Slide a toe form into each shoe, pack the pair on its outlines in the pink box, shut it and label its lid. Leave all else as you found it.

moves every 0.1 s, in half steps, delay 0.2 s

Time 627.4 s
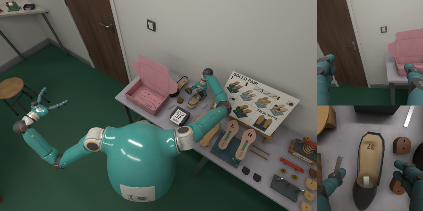C556 R573775459482598488413490548096t500442646i512556647m488556648e596718393 L341701406540507591588523459126t500575645i512426647m488426647e347759325

R497488503510438509500
R498490505510438509500
R498494505510438509500
R498496505510438509500
R498496507511438511500
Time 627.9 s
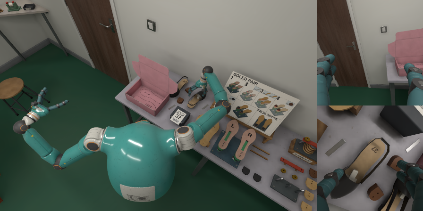C556 R572771460482597485402481492102t500440645i512559647m488559646e594717395 L341701406540507591588523459126t500575645i512426647m488426647e347759325

R498496507511438511500
R498498507510438509500
R498500507510438509500
R498502507511438511500
R499502509511438511500
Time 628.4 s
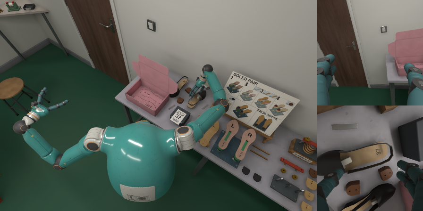C556 R572770462482597483425475439102t500440645i512559647m488559646e592718397 L341701406540507591588523459126t500575645i512426647m488426647e347759325

R499502509511440511500
R498502507511440511500
R498504507509438512500
R499504509510438513500
R501504508511438513500
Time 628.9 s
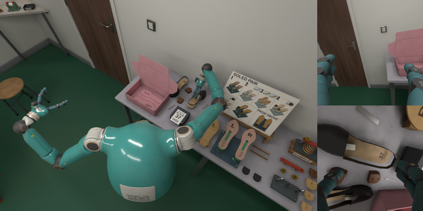C556 R571771464482597482473477406102t500440645i512559647m488559646e590718400 L341701406540507591588522459126t500575645i512426647m488426647e347759325

R500504506511438513500
R500504504511438513500
R500506504511440513500
R500504504511440513500
R499504503511440513500
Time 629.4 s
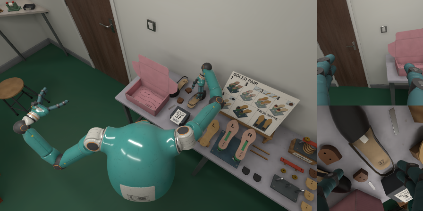C556 R571772465481596479532486406102t500440645i512559647m488559646e586719403 L341701405540507591588523459126t500575645i512426647m488426647e347759325

R501502502509450512500
R500502500505464509500
R500500500503480503500
hold
hold
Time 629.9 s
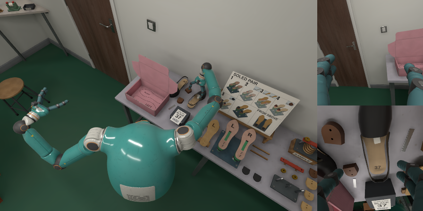C556 R571773466481596478572499431102t500440645i512559647m488559646e585719404 L341701406540507591588523459126t500575645i512426647m488426647e347759325

R504530500
R508560499500502500500
R506568498
R503558501501502502500
R501552502
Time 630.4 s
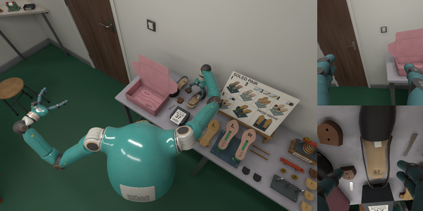C556 R572779466481596478574499433102t500440645i512559647m488559646e584722404 L341701405540508591588522459126t500575645i512426647m488426647e347759325

R500548500
R500528500
R500510500
hold
hold
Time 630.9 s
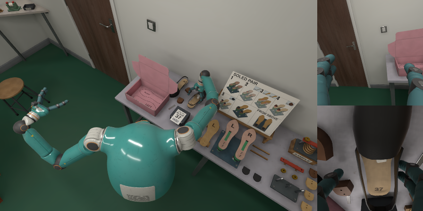C556 R572792466480595478574499432102t500440645i512559647m488559646e583728405 L341701406540508591588522459126t500575645i512426647m488426647e347759325

Rt500509501i500496500m500495500
Rt500511502
Rt500511501i500496500
Rt500513500i500499500
Rt500513500i500497500
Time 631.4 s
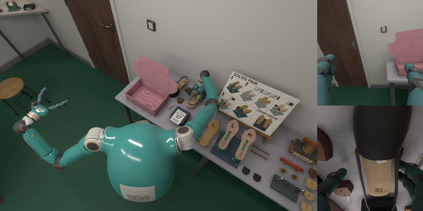C556 R572792466480596478573499432090t500448646i512556646m488555646e583728404 L341701406540507591588523459126t500575645i512426647m488426647e347759325

Rt500514499i500495500
Rt500514498i500494500
Rt500514497i500494501
Rt500514496
Rt500514496i500498501
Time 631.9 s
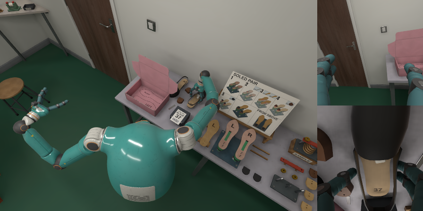C556 R572792466480596478573499432068t500468645i512553646m488554646e583728404 L341701406540507591588523459126t500575645i512426647m488426647e347759325

Rt500513495i500499501
Rt500513495i500499501
Rt500513495i500496501
Ri500495500m500496501
R502490499m500493501
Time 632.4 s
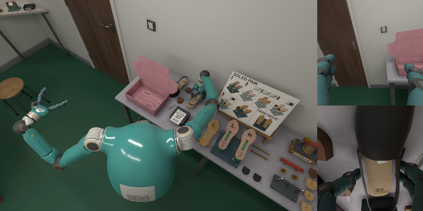C556 R572792466480596478574499432061t500479642i512557647m488557646e583728405 L341701406540507591588522459126t500575645i512426647m488426647e347759325

R502474499m500491501
R500454500
R498434501
R497428493
R496430478
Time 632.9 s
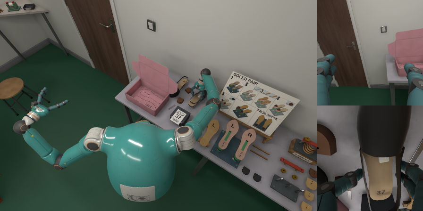C556 R573785466480596478573499432059t500481641i512558647m488557646e584725404 L341701406540507591588523459126t500575645i512426647m488426647e347759325

R490438457
R478446431
R464452418
R449454419
R436454428498500501500
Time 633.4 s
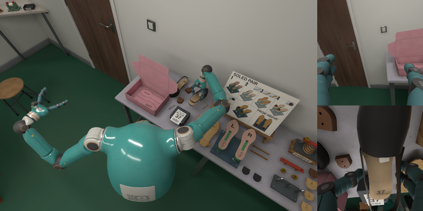C556 R569768455481596479573500432058t500482641i512558646m488557646e593718396 L341701406541507591588523459126t500575645i512426647m488426647e347759325

R425456439
R417458451498502501500
R409460460498504501500
R406462468498512501500
R402464474498524501500
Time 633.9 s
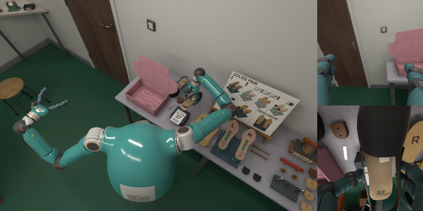C556 R550757438481596479573499431058t500482641i512558646m488557646e600713387 L341701406540507591588523459126t500575645i512426647m488426647e347759325

R400466481498532501500
R401470487498538501500
R399476494498542501500
R397478501500542500500
R396482508500542500500
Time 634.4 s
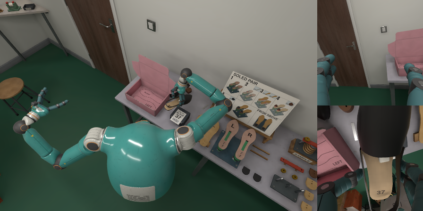C556 R524748432476596484552499415058t500482641i512558646m488556646e595712395 L341701406540508591588523459126t500575645i512426647m488426647e347759325

R397486516500544500500
R400492524498546501500
R401496532498548501500
R404502541500548500500
R410510550500548500500
